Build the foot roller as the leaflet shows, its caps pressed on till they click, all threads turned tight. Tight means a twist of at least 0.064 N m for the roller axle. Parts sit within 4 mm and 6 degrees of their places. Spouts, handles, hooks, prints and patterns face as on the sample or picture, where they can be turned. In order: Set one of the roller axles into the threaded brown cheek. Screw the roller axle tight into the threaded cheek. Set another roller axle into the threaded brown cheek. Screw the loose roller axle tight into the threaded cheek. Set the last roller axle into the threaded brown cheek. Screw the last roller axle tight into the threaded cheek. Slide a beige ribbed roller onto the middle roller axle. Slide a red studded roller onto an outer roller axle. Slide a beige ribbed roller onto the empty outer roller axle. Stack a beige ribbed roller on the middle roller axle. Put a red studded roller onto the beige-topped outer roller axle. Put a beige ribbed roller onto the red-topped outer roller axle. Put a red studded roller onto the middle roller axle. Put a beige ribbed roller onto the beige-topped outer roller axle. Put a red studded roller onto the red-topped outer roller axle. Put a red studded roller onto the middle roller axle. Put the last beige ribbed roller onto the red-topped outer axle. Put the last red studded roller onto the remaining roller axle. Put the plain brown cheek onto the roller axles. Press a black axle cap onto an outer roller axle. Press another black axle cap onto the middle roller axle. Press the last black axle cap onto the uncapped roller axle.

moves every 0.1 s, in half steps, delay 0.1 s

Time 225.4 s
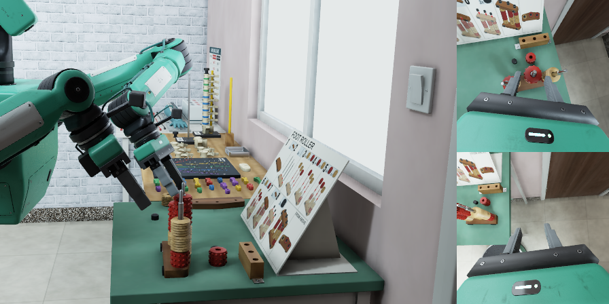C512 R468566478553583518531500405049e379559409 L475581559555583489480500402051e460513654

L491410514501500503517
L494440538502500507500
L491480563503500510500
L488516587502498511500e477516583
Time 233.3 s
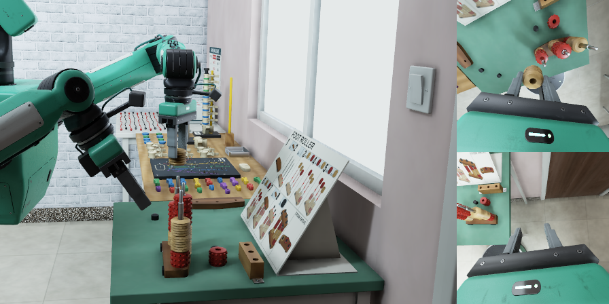C512 R468566478553583518531500405049e380559409 L472567581500600501464500407042e453511672

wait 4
L499500504
hold
hold
L497498503
hold
L498498499
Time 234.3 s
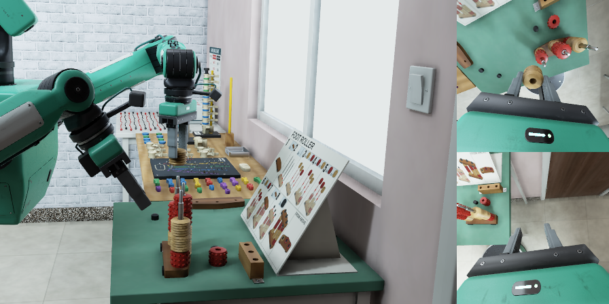C512 R468566478553583518531500405049e379559409 L472567581500600500464500407042e453511672

L499502485
L501508470
L503512465
L503514469
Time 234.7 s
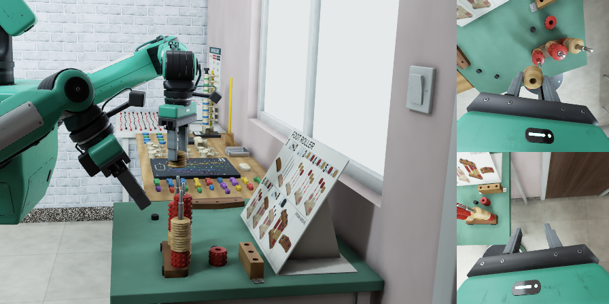C512 R468566478553583518531500405049e379559409 L472569577500600501464500407042e454511669

L500518483e509504482
L498522495e505504491
L497530501
L497540501
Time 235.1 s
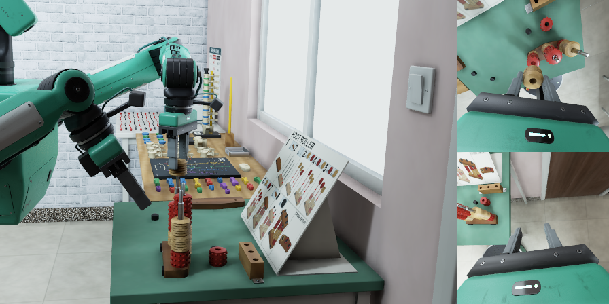C512 R468566478553583518531500405049e379559409 L473573573500600500464500407042e456512665

L497552501
L497558501
L497554503e510522497
L497542501
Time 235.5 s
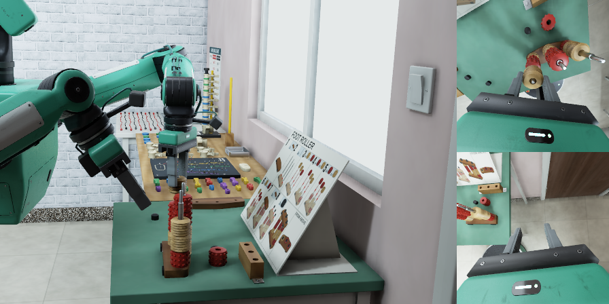C512 R468566478553583518531500405049e379559409 L473584573499600500464500407042e459518665

L497524501
L499510502
hold
L499498504500500500510
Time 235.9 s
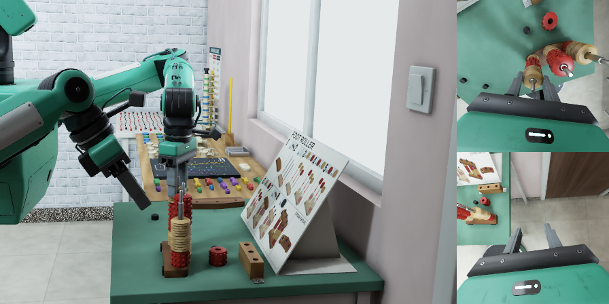C512 R468566478553583518531500405049e379559409 L473589573500600500464500407042e460520665

L497498503500500500509
hold
hold
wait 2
L499478502
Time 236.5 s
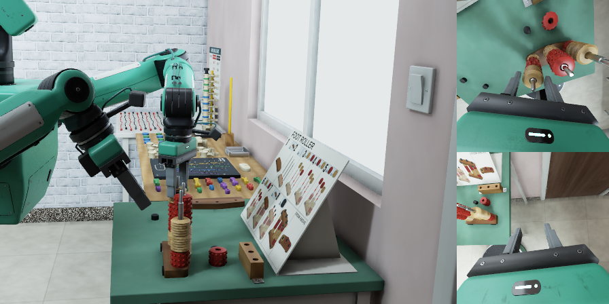C512 R468566478553583518531500405049e379559409 L473589573499600500464500407051e460520665

L502456501
L517444500501504498500
L533444502501510498500e494482493
L559454501500518500500e500492489
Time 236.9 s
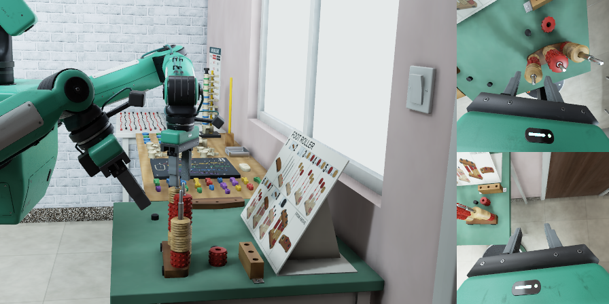C512 R468566478553583518531500405049e379559409 L475581573500600501462501407051e459517665

L575470499500522500517e508506484
L574500492500522500500e516520474
L558528482498520499500e521530467
L539558472498516499500e523538462
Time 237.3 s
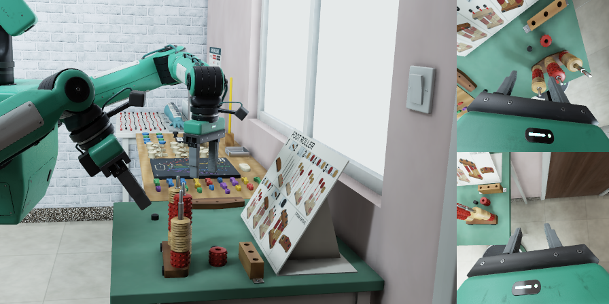C512 R468566478553583517531500405049e379559409 L488576572500600501450500413068e460518661

L524578464501514498500
L519588460501514498500
L518588460499512497500
L517586461498512499500e520550454
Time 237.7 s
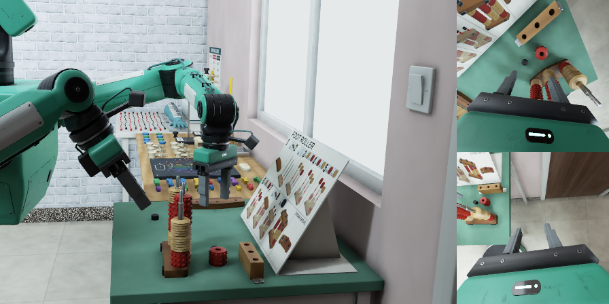C512 R468566478553583518531500405049e379559409 L496593564500600501440500420068e465527653

L514578465498512499500e515542454
L510556474501508498500
L506534485501504498500
L502512494
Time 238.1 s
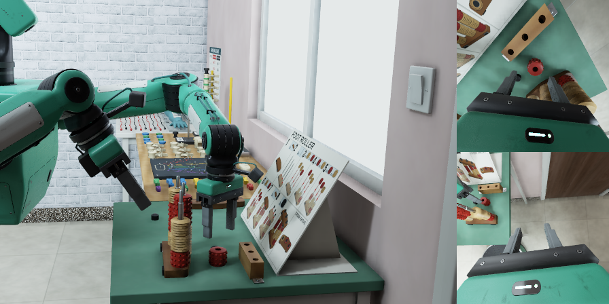C512 R468566478553583518531500405049e379559409 L499608557500600501435501424068e468536645

hold
L497498501498500499500
hold
hold
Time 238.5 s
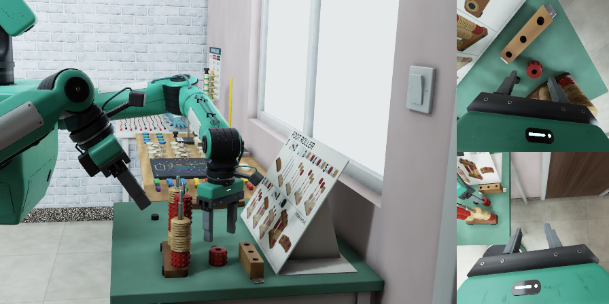C512 R468566478553583518531500405049e380559409 L499609557500600500434500425068e469537644

L499498502
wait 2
L496516500
L494534498
L493546497
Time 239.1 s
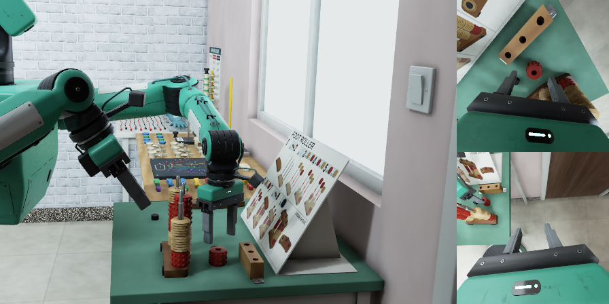C512 R468566478553583518531500405049e380559409 L499612557501600500434500425068e469538644

L494544500
L496534500
L497520501
L499508502
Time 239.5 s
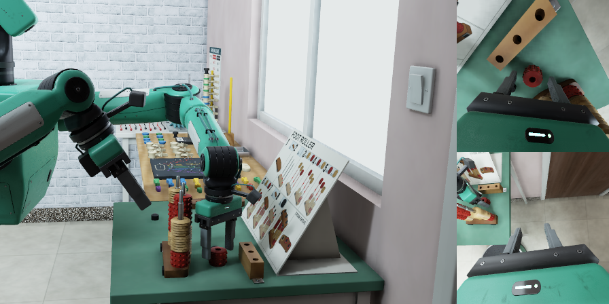C512 R468566478553583518531500405049e380559409 L499620556500600500434500425068e470543643

hold
hold
L497498501500500500460
L497498501500500500460
L497498501500500500460
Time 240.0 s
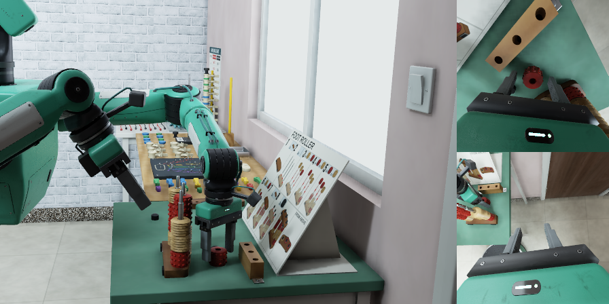C512 R468566478553583518531500405049e380559409 L499621556500600500434500425064e470544643

L499498502500500500460
L499498502500500500490
L497496501500500500490
L497496501500500500490e500494494
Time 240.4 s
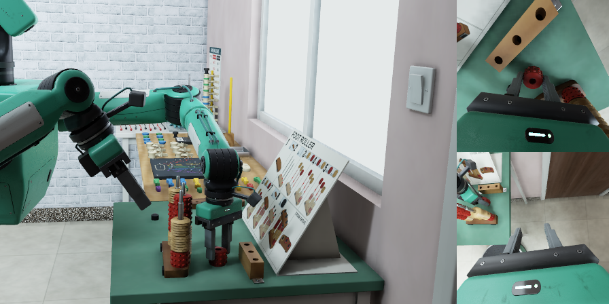C512 R468566478553583518531500405049e379559409 L499621556500600500434500425042e470544642

hold
hold
L497500501
hold
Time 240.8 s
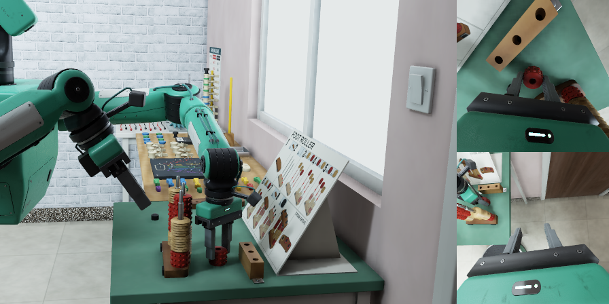C512 R468566478553583518531500405049e379559409 L499620556500600500434500425042e470543642

hold
hold
L497478501
L496456500498502499500
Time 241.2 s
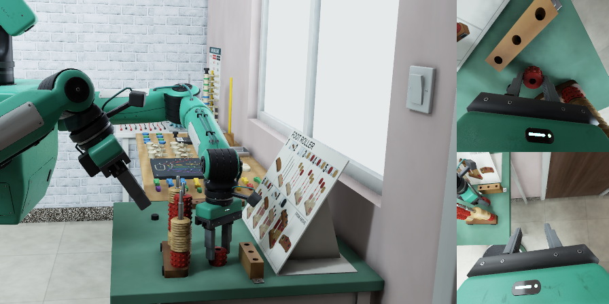C512 R468566478553583518531500405049e379559409 L499621556500600500434500425042e470543642

L495430496
L494414489e495456490
L494404483500502500500e494450483
L495400479e493452480
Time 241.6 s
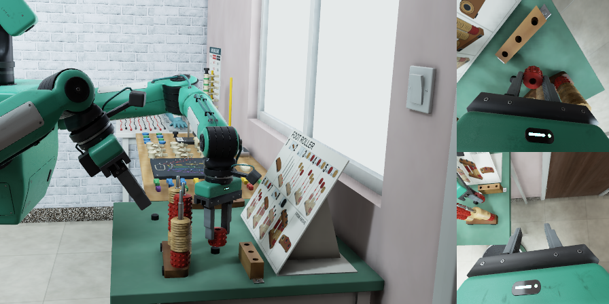C512 R468566478553583518531500405049e379559409 L498606554500600500434500425042e469537643

L496398477499502502500e491454477
L496396477500502500500e490454475
L495398479500502500500e489454472
L491400477500504500500e487456472
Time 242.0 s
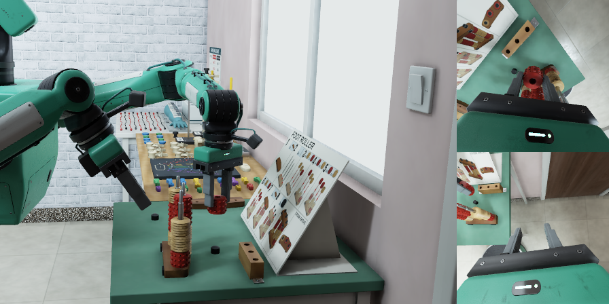C512 R468566478553583518531500405049e380559409 L497584549500600499432500426042e467527639

L482412480500504500500e488460476
L465428485500506500500e489466485
L439454492500510500500e490474503
L416478496500514500500e494484510
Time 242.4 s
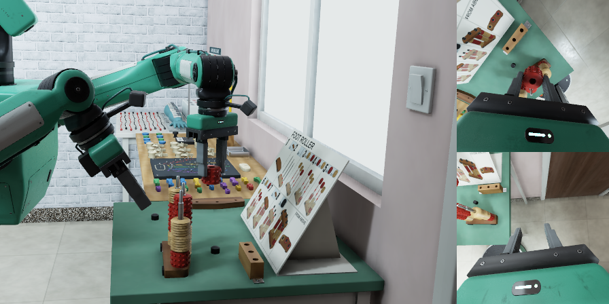C512 R468566478553583518531500405049e380559409 L492568545500600500429500429042e464517635

L404492500500516500500e495486513
L408496501500516500500e494486510
L429498501499512502500e496492505
L455500500499506502500
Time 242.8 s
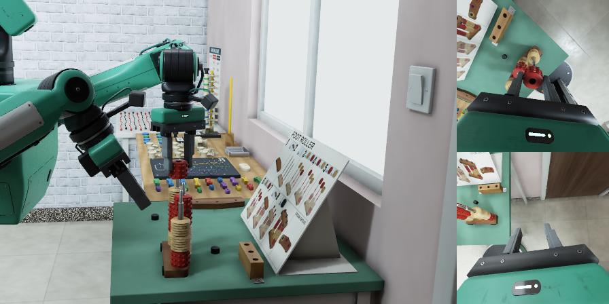C512 R468566478553583518531500405049e379559409 L474566545501600500422500438042e463513638

L480500501
L493498502
hold
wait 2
L513506499
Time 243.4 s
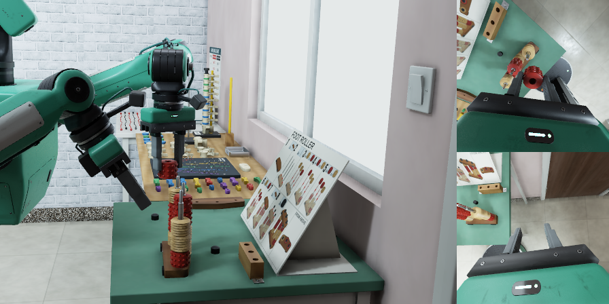C512 R468566478553583518531500405049e380559409 L470567545500600500421500439042e462513638

L528512494
L533518493
L528518494
L518520498
